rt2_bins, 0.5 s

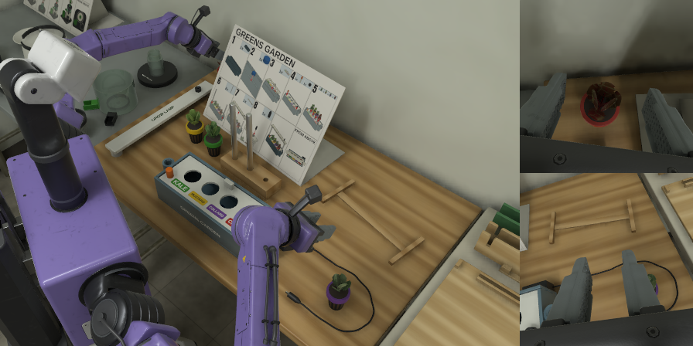R 479 -209 264, 77 18 -62, 22 -97 -1, 32. L 626 611 131, 73 8 -67, 11 -99 -1, 77. Base. Camera 67 -749 1133, 31 61 -73, 89 -46 0

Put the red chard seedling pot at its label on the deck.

0 128 128 128 128 128 128 168 135 129 86 128 127 128 60 128 128 128
